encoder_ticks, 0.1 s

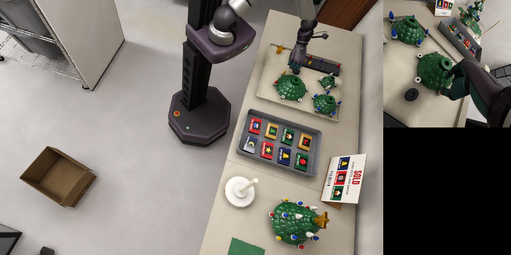R joints -85 51 -29 102 -19 45 123, 352 319 936, 0 -1 -100, 71 -70 0, 13, tips 14 27 124, 15 67 125, 7 43 71, -10 40 66, -22 39 59. Torso joints 789. Base. Camera 666 -672 1953, -31 28 -91, 58 81 5
1083,2630,1722,3211,1835,2556,3448,13,14,27,124,15,67,125,7,43,71,-10,40,66,-22,39,59,789,0,0,2048

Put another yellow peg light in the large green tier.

1094,2690,1753,3040,1868,2669,3432,12,15,26,124,15,67,125,6,43,72,-10,41,65,-22,39,60,789,0,0,2048
